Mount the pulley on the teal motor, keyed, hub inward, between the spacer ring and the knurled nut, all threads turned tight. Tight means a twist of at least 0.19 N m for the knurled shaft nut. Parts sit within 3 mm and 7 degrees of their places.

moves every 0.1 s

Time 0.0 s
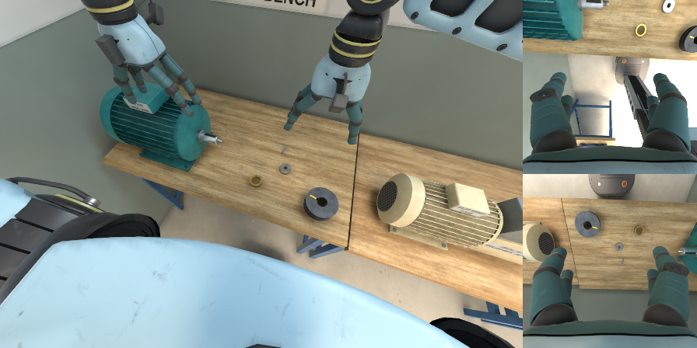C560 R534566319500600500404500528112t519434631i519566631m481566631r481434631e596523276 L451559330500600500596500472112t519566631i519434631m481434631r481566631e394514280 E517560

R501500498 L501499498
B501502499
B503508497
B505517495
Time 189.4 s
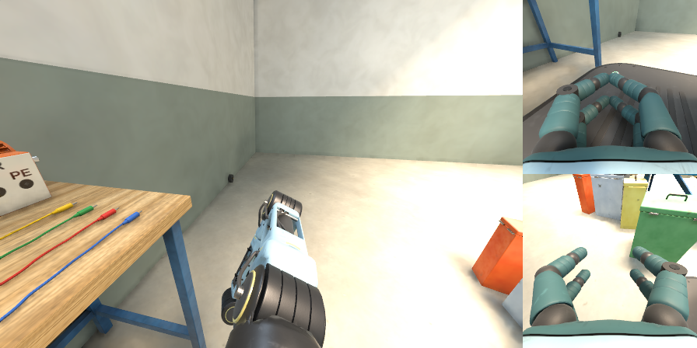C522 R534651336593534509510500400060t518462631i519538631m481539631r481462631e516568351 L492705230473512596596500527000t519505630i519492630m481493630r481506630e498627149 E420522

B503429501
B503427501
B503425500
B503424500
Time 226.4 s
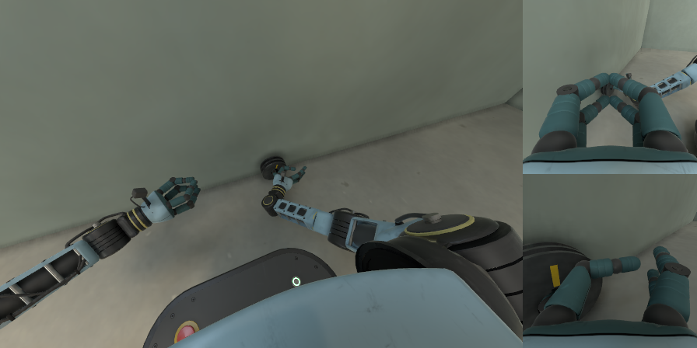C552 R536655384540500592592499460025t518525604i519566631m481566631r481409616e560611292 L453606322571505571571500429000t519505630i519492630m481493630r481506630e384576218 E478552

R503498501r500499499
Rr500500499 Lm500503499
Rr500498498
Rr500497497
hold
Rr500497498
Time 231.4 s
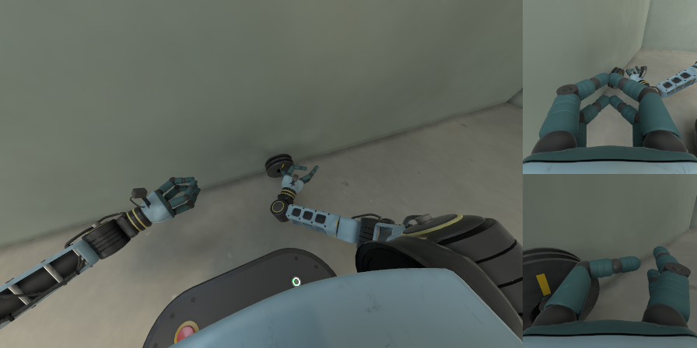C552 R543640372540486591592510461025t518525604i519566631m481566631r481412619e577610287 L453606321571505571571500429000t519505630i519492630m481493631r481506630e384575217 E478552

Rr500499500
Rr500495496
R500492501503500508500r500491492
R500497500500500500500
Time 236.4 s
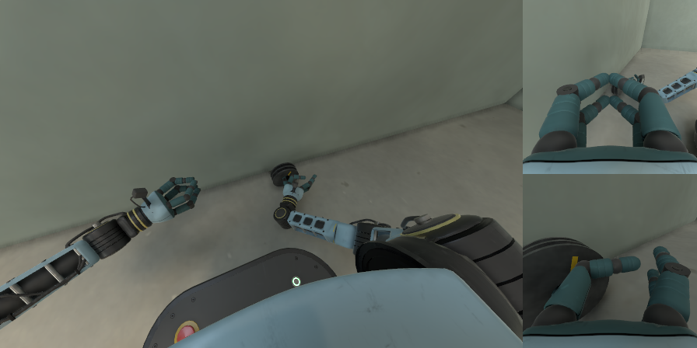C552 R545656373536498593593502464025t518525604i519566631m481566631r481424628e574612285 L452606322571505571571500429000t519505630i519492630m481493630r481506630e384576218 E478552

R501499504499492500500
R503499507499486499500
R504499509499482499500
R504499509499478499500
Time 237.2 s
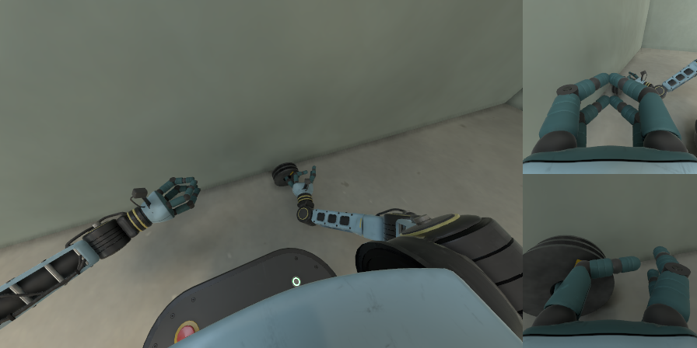C552 R545656378492499600600500508025t518525604i519566631m481566631r481430630e590603288 L452606322571505571571500429000t519505630i519492630m481493630r481506630e384576218 E478552

R502499506500476500500
R501499506500476500500
R500499505499477501500
R500499504499477500500
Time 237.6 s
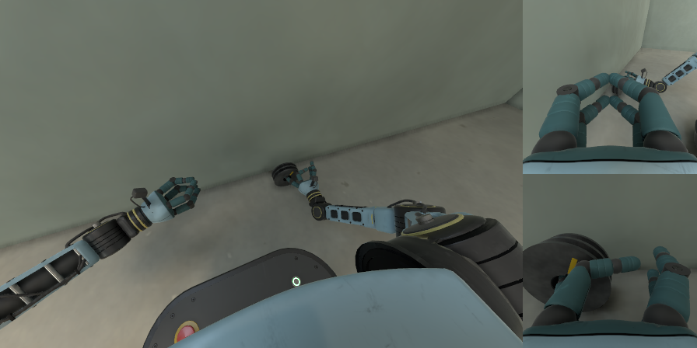C552 R545656380464499593593500536025t518525604i519566631m481566631r481431631e595598292 L452606322571505571571500429000t519505630i519492630m481493630r481506630e384576218 E478552

R500499503499477500500
R499498499500477500500
R498498493500479501500
R495498485500482501500
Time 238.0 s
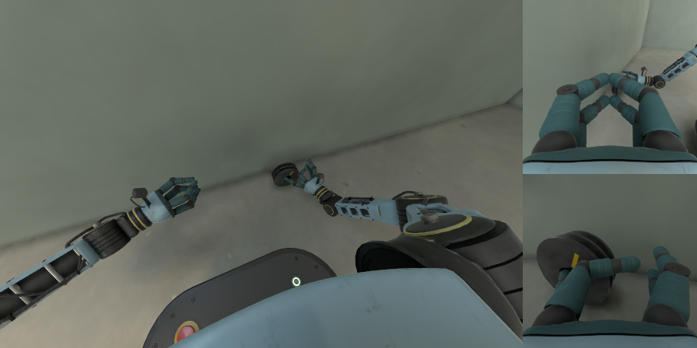C552 R544656379441499581581500559025t518525604i519566631m481566631r481430630e596594295 L452606322571505571571500429000t519505630i519492630m481493630r481506630e384576218 E478552

R492499480500486501500
R489499476500490500500
R486499474500493500500e507494499
R484499475500495500500
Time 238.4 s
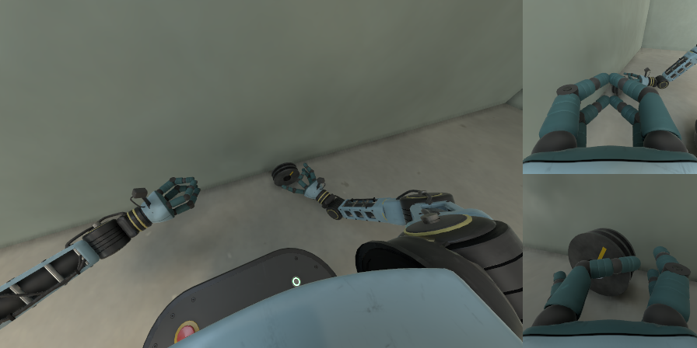C552 R540656371432500573573500568025t518525604i519566631m481566631r481425627e598592295 L452606322571505571571500429000t519505630i519492630m481493630r481506630e384576218 E478552

R485499478 Lm500503499
R490499486500498500500
R495499493
hold
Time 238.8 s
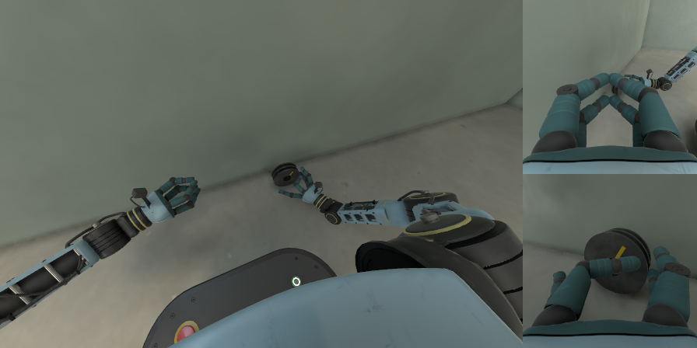C552 R537656366430500572572500570025t518525604i519566631m481566631r481424627e600591295 L452605322571505571571500429000t519505630i519492630m481493630r481506630e384576218 E478552

hold
hold
Rt500488514i500510496m500511495r500508504
Rt500485516i500511495m500513494r500504502
Rt500484516i500511495m500513494r500513506
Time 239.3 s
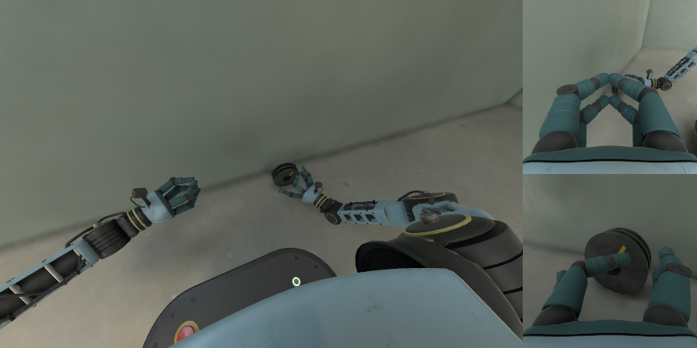C552 R537656366430500571571500570044t518514617i519574628m481575627r481429629e600591295 L452605322571505571571500429000t519505630i519492630m481493630r481506630e384576218 E478552

Rt500482513i500508496m500508495r500513505
Rt500480511r500513505
Rt500479510m500501499r500511503
Rt500478508r500509502
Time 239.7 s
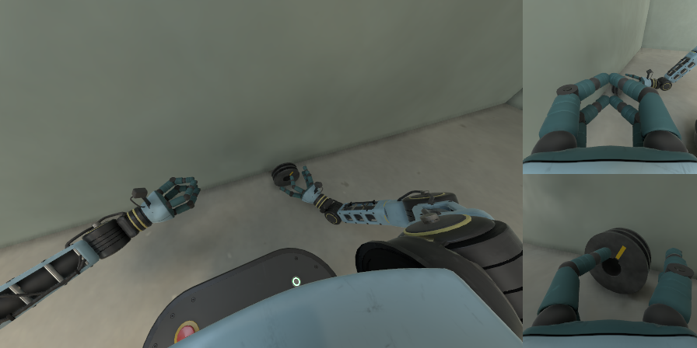C552 R537656366430500571571500570073t518491630i519580625m481580624r481442635e600591295 L452605322571505571571500429000t519505630i519492630m481493630r481506630e384576218 E478552

Rt500477506r500508501 Lm500504498
Rt500477504r500507501
Rt500476502r500507501
Rt500476500r500507501
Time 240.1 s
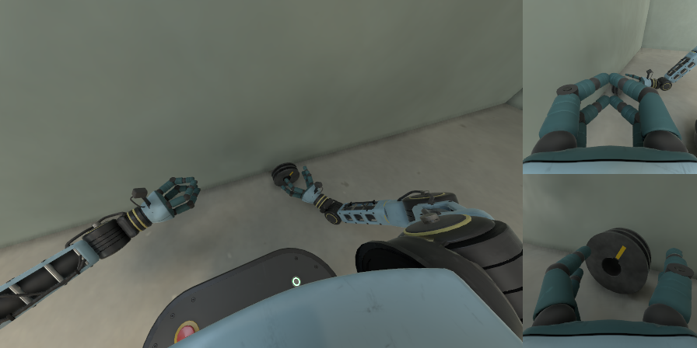C552 R537656366430500571571500570101t518463635i519580625m481580624r481450636e600591295 L452605322571505571571500429000t519505630i519492630m481493630r481506630e384576218 E478552

Rt500476497r500506500
Rt500476495r500505500
Rt500476493r500504499
Rt500477491r500504499
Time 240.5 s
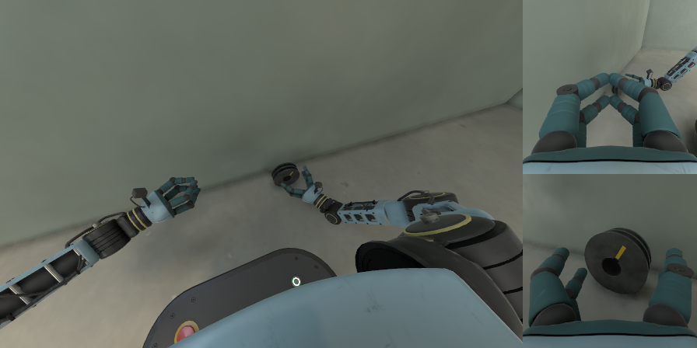C552 R537656366430500571571500570112t518434630i519580625m481580624r481456636e600591295 L452605322571505571571500429000t519505630i519492630m481493630r481506630e384576218 E478552

Rt500478489r500504499
Rt500482490r500505499
Rt500487492r500505499
Rt500491493r500505499
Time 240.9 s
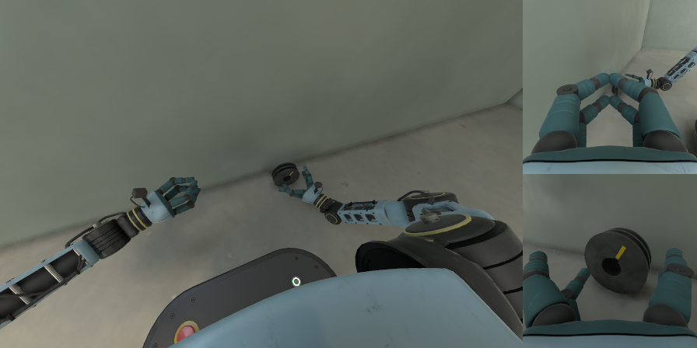C552 R537656366430500571571500570112t518412619i519580625m481580624r481462634e600591295 L452605322571505571571500429000t519505630i519492630m481493630r481506630e384576218 E478552

Rt500494496r500505499
Rr500505499
Rr500505499
Rr500505499
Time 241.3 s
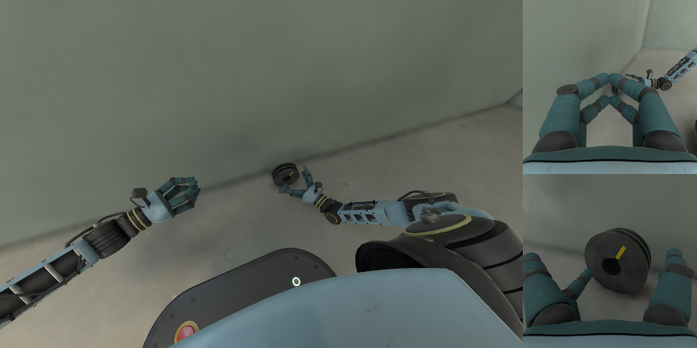C552 R537656366430500571571500570112t518408615i519580625m481580624r481467633e600591295 L452605322571505571571500429000t519505630i519492630m481493630r481506630e384576218 E478552

Rr500505499
Rr500504498
Rr500504498
hold
hold
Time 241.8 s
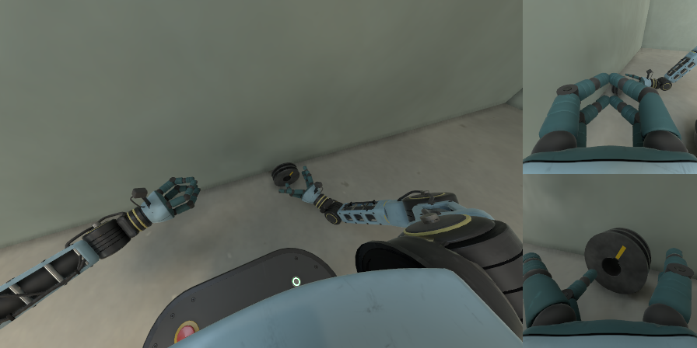C552 R537656366430500571571500570112t518408615i519580625m481580624r481473631e600591295 L452605322571505571571500429000t519505630i519492630m481493630r481506630e384576218 E478552

R503499508500501500500
R506500515500502500500
R505500521
R503500522500502500500
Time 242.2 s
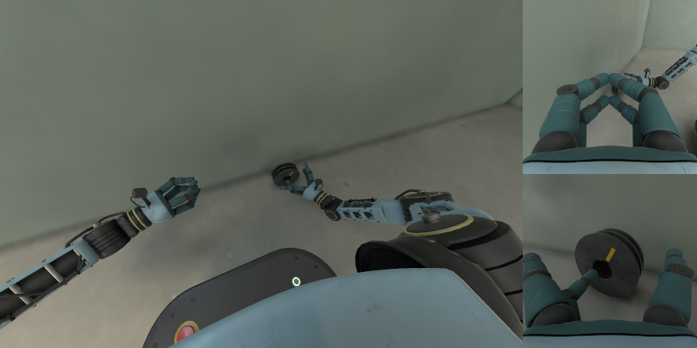C552 R538656371431500573573500569112t518408615i519580625m481580624r481473631e598592296 L452605322571505571571500429000t519505630i519492630m481493630r481506630e384576218 E478552

R499499522
R497498521 Lm500503499
R495498520
R495498520
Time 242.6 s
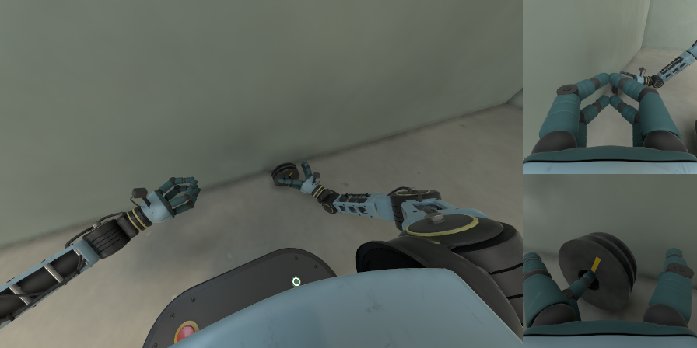C552 R537656378432499573573500568112t518408615i519580625m481580624r481473631e594593298 L452605322571505571571500429000t519505630i519492630m481493630r481506630e384576218 E478552

R494499519500500500500
R494499518
R492499511
R491498504
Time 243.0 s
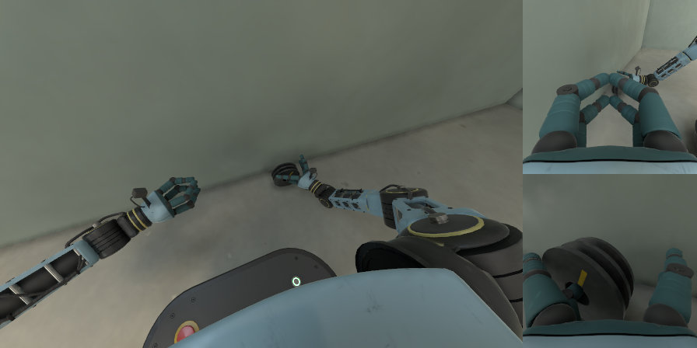C552 R534656384432499573573500568112t518408615i519580625m481580624r481473631e589595301 L452605322571505571571500429000t519505630i519492630m481493630r481506630e384576218 E478552

R490499499
R490499497
R490499497
R490498497r500497501
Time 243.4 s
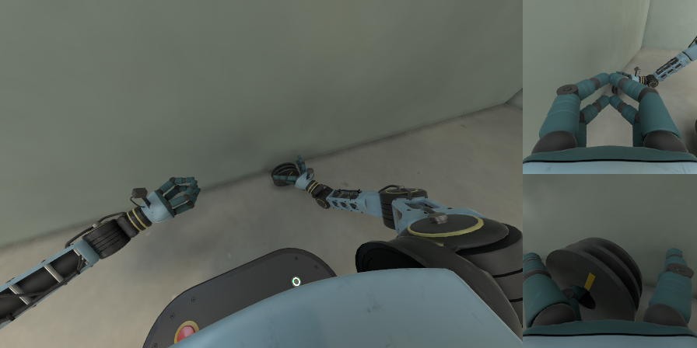C552 R531656383432500573573500568112t518408615i519580625m481580624r481477630e589595301 L452605322571505571571500429000t519505630i519492630m481493630r481506630e384576218 E478552

R489498497r500493501
R490498497r500490501
R492499497r500488501 Lm500504498
R494499498r500489501
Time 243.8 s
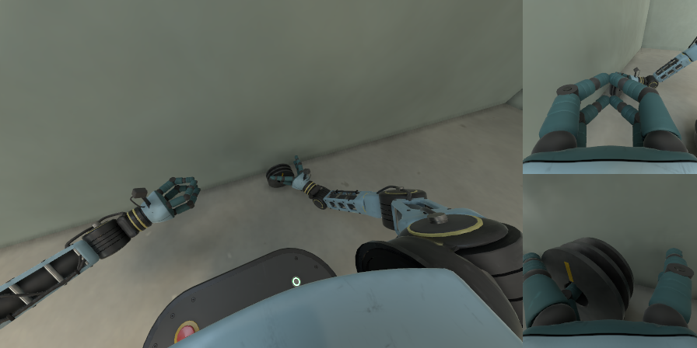C552 R528655382432499573573500568112t518408615i519580625m481580624r481467632e589596300 L452605322571505571571500429000t519505630i519492630m481493630r481506630e384576218 E478552

R495499499r500501500
R495499499r500506500
Rt501501500r500509499
Rr500513498
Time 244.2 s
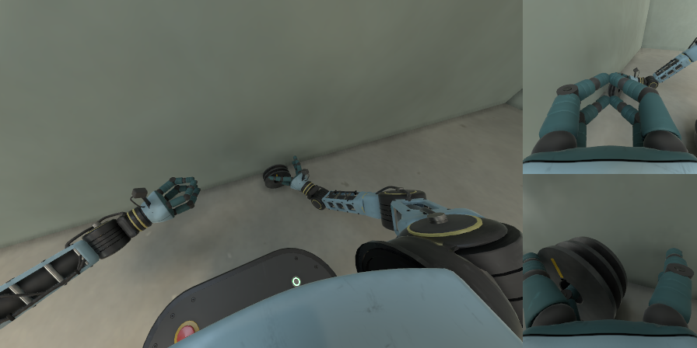C552 R527655382432499573573501568112t519408615i519580625m481580624r481471632e588596300 L452605322571505571571500429000t519505630i519492630m481493630r481506630e384576218 E478552

R501498500t501503502r500511498
R503498501t500501501r500503499
R504498501t500499499r500498500
R505498502t499498499r500495501
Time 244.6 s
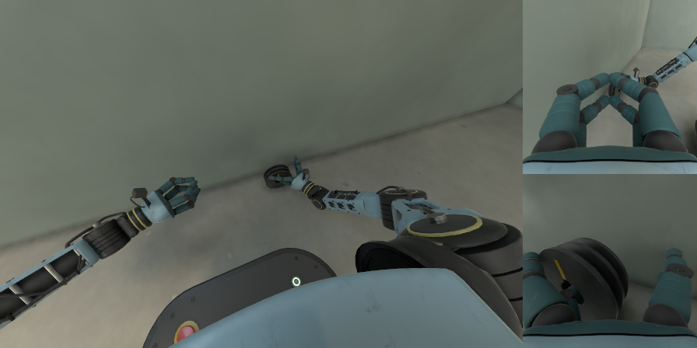C552 R527655382432499573573500568112t519408615i519580625m481580624r481475631e589596300 L452605322571505571571500429000t519505630i519492630m481493630r481506630e384576218 E478552

Rt499498499r500495501
Rr500495501
Rt500501501r500499501
Rr500503500
Rt500502501r500507499
